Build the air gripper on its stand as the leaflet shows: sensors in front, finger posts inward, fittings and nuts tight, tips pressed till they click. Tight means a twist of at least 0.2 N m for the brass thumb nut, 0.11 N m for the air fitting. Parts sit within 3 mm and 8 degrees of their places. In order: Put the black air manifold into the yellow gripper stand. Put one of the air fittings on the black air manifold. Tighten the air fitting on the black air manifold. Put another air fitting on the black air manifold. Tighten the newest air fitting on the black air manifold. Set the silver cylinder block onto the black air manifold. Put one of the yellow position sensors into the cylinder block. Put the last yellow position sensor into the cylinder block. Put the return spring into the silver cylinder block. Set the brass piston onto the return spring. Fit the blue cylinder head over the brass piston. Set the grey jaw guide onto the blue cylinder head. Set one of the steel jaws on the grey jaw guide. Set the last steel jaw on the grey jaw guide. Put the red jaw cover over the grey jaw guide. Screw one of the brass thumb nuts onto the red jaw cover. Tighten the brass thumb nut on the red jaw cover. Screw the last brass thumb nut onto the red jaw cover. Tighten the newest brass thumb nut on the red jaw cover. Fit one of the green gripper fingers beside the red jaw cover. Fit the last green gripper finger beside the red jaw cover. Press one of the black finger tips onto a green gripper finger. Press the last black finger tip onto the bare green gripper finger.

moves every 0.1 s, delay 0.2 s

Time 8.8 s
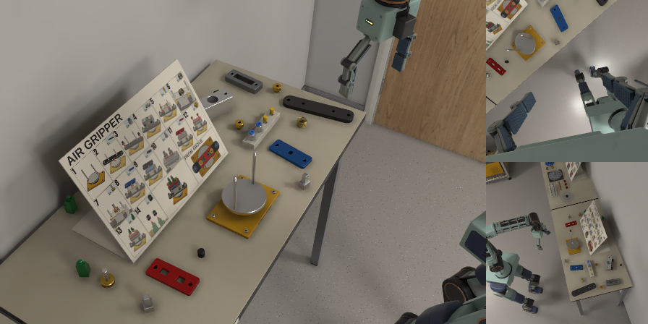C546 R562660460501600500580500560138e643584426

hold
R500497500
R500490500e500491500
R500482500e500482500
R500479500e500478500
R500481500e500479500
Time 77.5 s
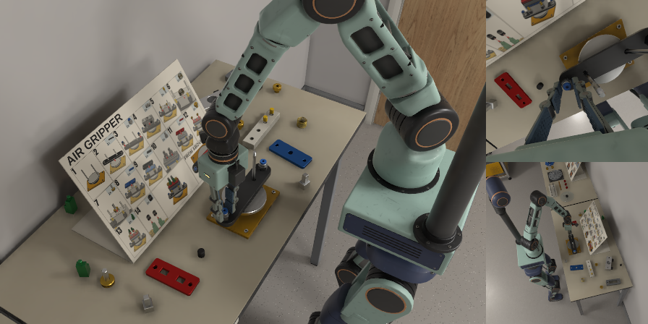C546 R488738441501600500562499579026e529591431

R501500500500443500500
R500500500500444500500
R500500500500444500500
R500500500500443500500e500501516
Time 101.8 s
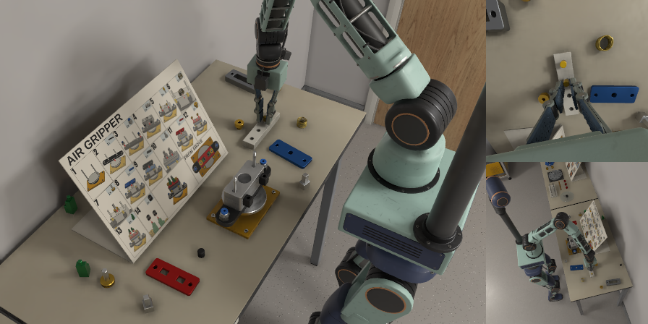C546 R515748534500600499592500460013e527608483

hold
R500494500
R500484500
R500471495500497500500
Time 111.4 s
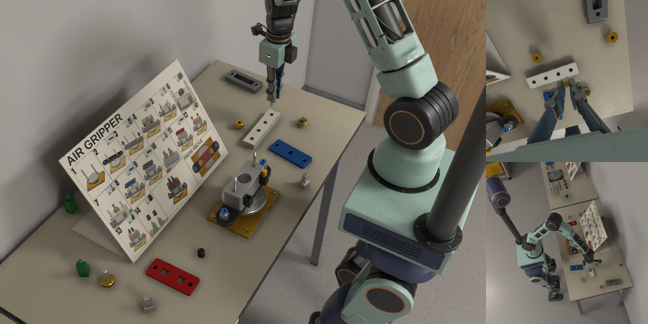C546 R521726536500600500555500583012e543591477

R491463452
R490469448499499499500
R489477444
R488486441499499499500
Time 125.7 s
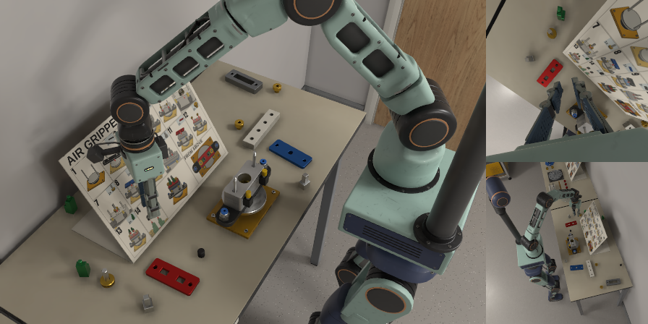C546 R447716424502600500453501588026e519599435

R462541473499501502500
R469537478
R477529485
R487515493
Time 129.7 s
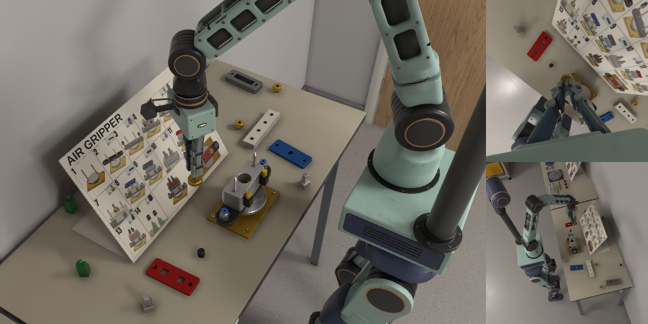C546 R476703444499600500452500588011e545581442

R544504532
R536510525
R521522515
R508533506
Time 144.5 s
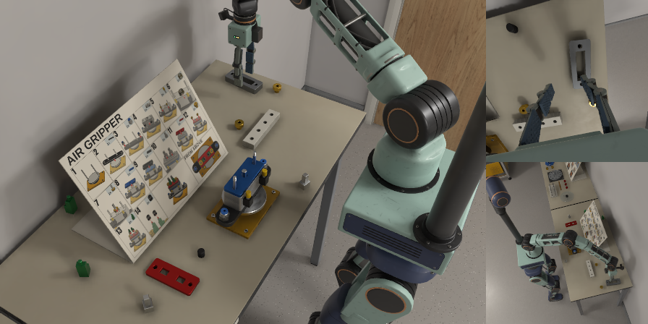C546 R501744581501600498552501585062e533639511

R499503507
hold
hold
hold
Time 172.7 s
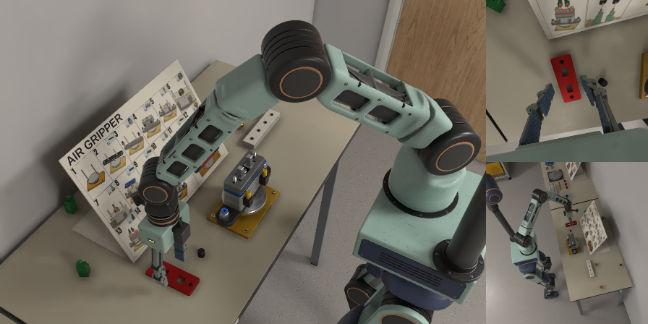C546 R459749409501600500547500588062e516611408

R500509501
R500503501
hold
hold
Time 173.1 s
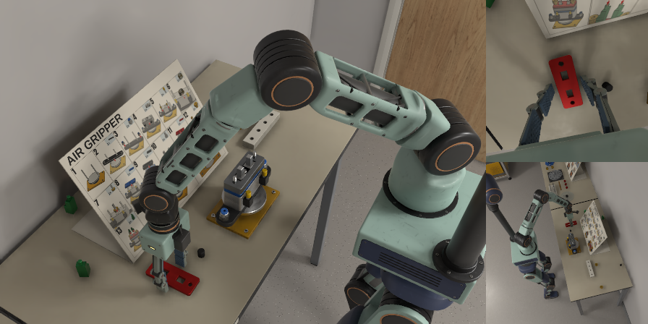C546 R459755410501600500547499588062e513615408

hold
R500500499500500500476
hold
R500500500
hold
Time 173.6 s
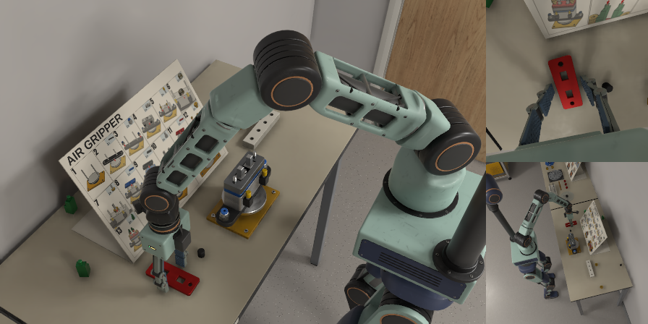C546 R459755410500600500547500588062e513615408

hold
hold
R500494500
R501483501
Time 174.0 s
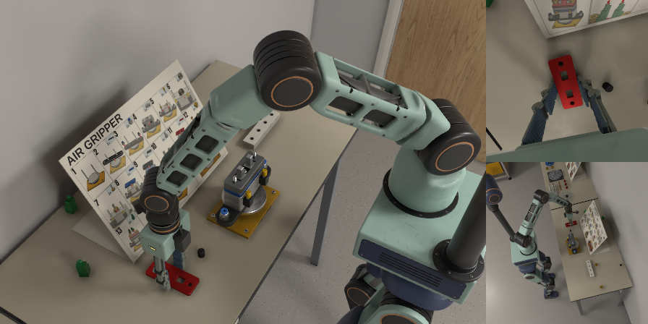C546 R459755410500600500547500588047e513615408

R505468506500495500500
R511455515500487500500
R518448524500480499500
R523449530500475499500
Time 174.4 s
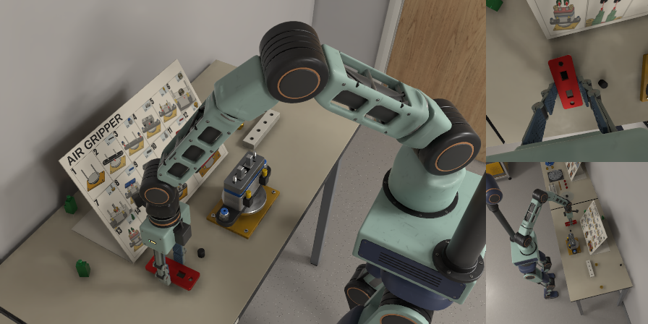C546 R460748411500600500545500589047e516610409

R526454532500472499500
R528457535500471499500
R530461538500468499500
R532464541500465499500
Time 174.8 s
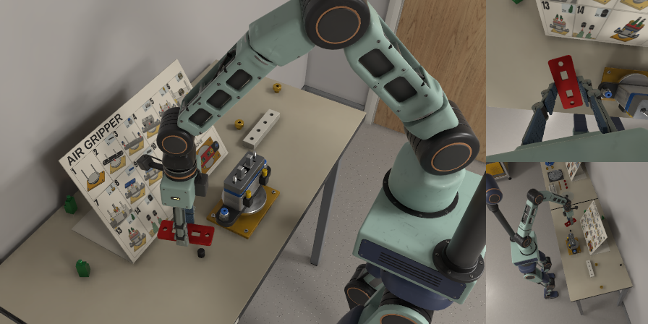C546 R471724424500600500505500600047e535590422

R533471543500463499500
R536480546500461499500
R536490547500461499500
R535498545500462499500
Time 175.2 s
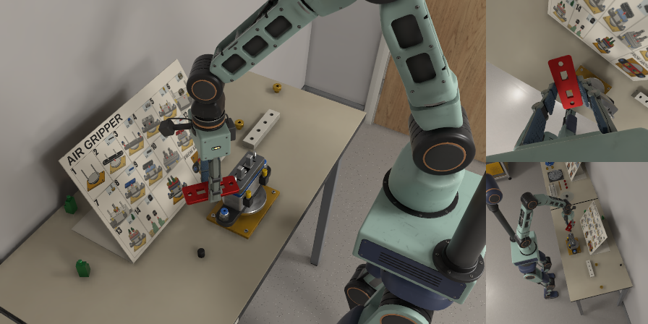C546 R483711440500600500461500592047e548582430

R529505536501468499500
R518511523501480500500
R508511511501490500500
R503506504
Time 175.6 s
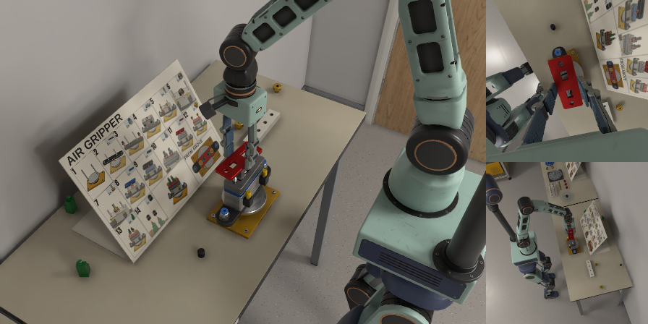C546 R499710459500600499417501555047e558579438

R501501501
R500500500500500500500
hold
hold
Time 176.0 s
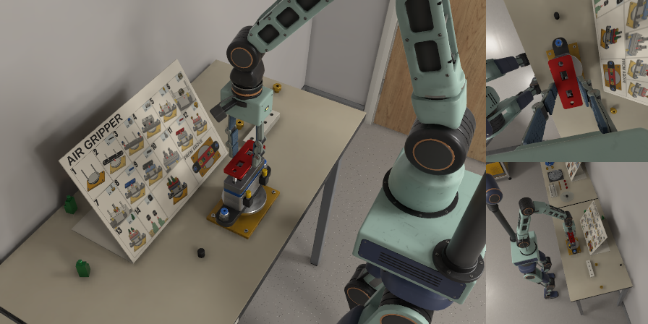C546 R500712461500600499414501550047e557579439

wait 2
R500501500
R501502500
R501503500
R500504501
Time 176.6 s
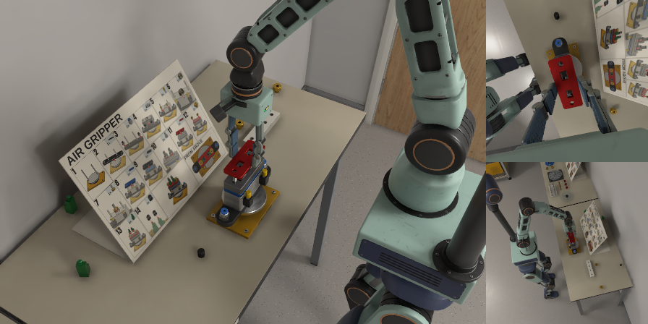C546 R500713461500600499413501550047e557580439

R500505501
R500505500
R500504499
R500504500
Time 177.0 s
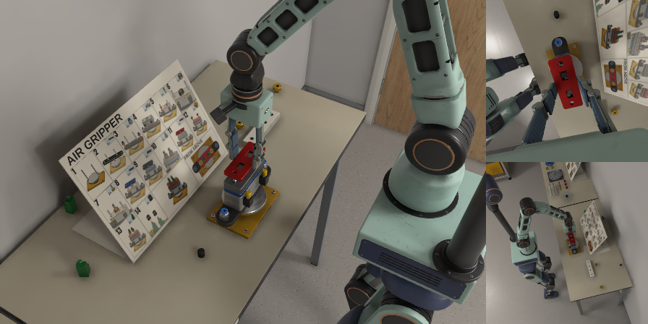C546 R500714461500600499414501550047e556580440

R500505500
R500505500
R500505500
R500504500
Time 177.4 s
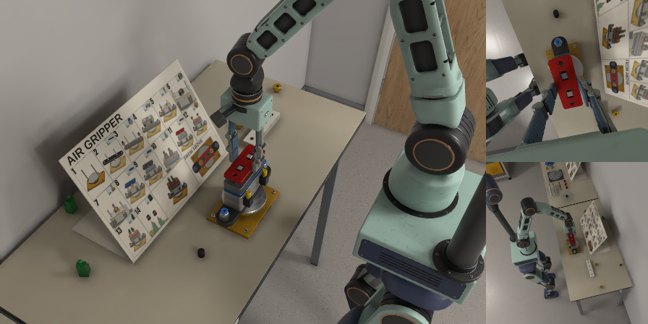C546 R500717461500600499414501550047e554581440

R500504500
R500505500
R500505500
R500504500
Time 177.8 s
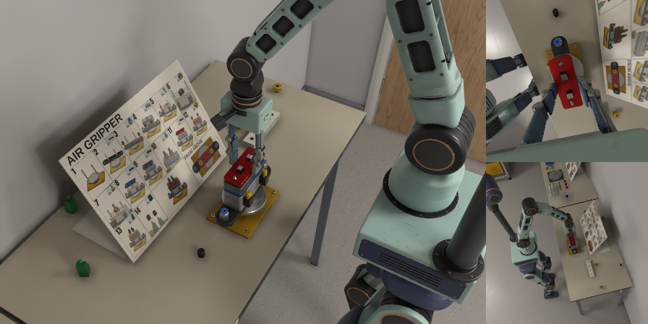C546 R500719461500600499414501550047e553582441

R500502500
hold
hold
R500501500500500500512
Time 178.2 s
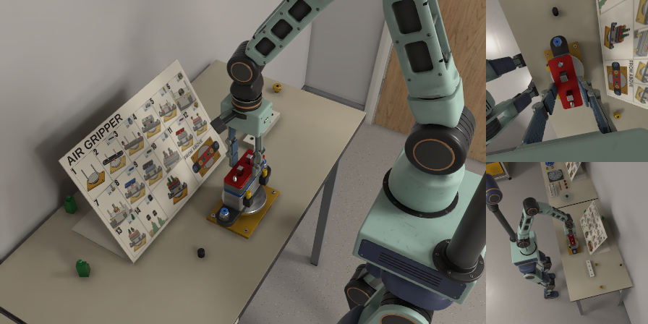C546 R500720461500600499414501550047e552582442

hold
hold
hold
hold
hold
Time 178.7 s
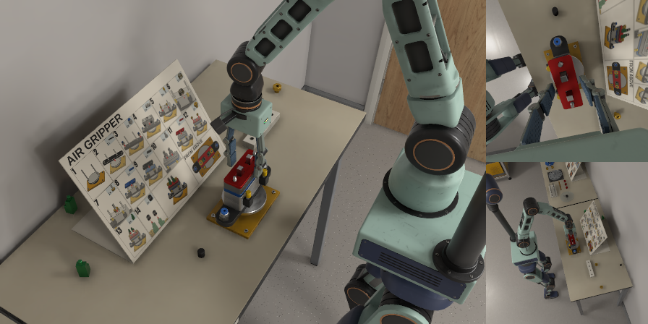C546 R500721461500600499414501550059e552582442

R500495500
R500486500
R500478502
R500473507
R499477519
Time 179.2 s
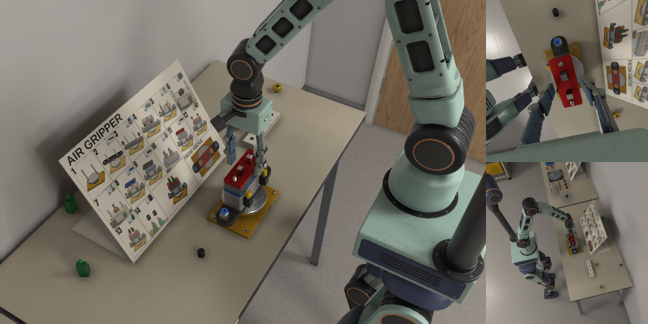C546 R500718461500600499414501550059e554581441

R498487536500501500500
R498498549500502499481e490507516
R498505556e484512522
R497512556500501500500
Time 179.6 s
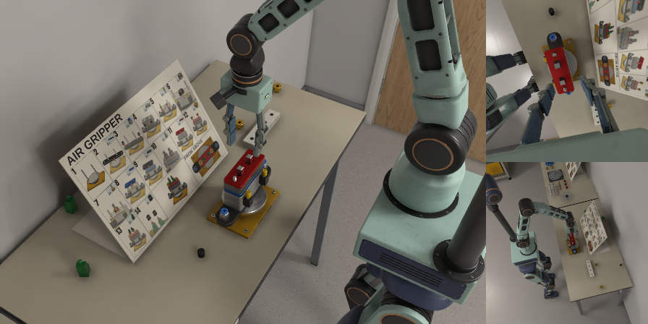C546 R500709470500600500414500551059e558580441

R498520555
R498527553501501500500
R498531551501502500500
R497533549
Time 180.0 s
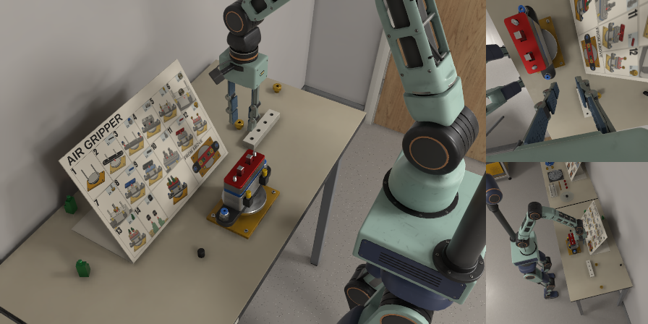C546 R499714494501600499415501552040e551586453

R498534547501501501500
R498536546
R497539545501501501500
R497537540
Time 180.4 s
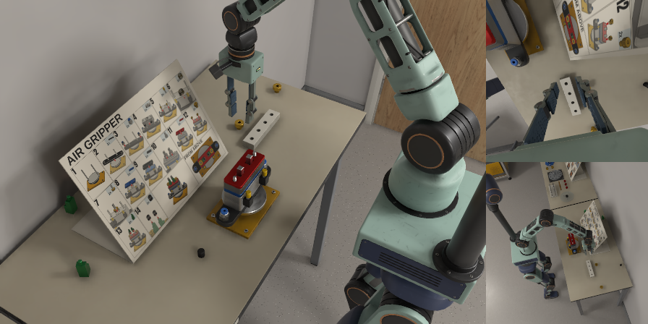C546 R498728515501600498416502554040e543599469

R498530532
R499519521502501501500
R499509508
hold
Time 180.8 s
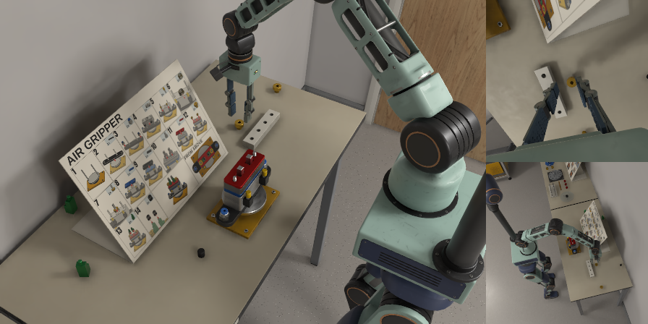C546 R498743533501600498416502555040e539615483

hold
hold
hold
R499509500
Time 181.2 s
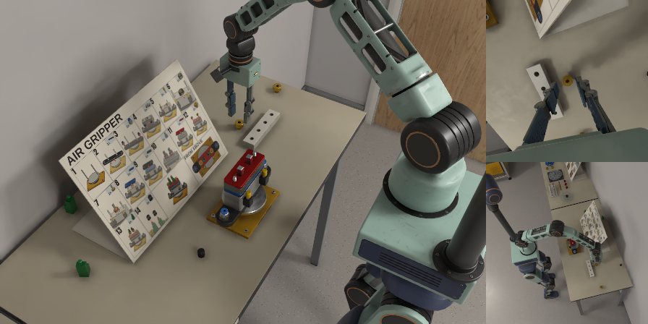C546 R497745535500600499417501555040e539617484

R499517501
R499517500
R500510500
hold
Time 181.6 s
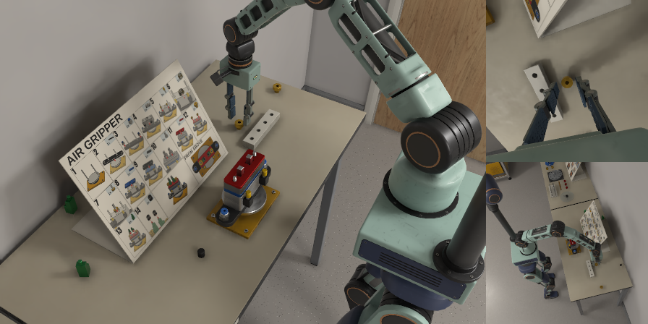C546 R497749535500600499417501555040e538620485

R500501500
hold
hold
R500500500500500500477
hold
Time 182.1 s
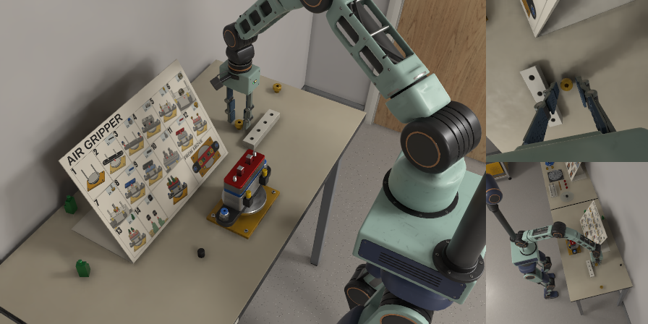C546 R497751535500600500417500555040e538621486

hold
hold
hold
hold
